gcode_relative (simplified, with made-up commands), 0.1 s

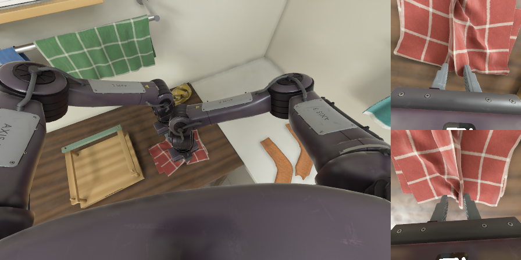R 371 4 834, 5 2 -100, 38 -93 0, 30. L 485 53 834, -6 -2 -100, -38 92 0, 30. Base. Head -8 60. Camera 123 -9 1506, 49 -7 -87, -14 -99 0

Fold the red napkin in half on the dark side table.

T1 G91 G1 X-0.1 Y0.3 Z1.3
T2 G91 G1 X-0.1 Y-0.1 Z1.0
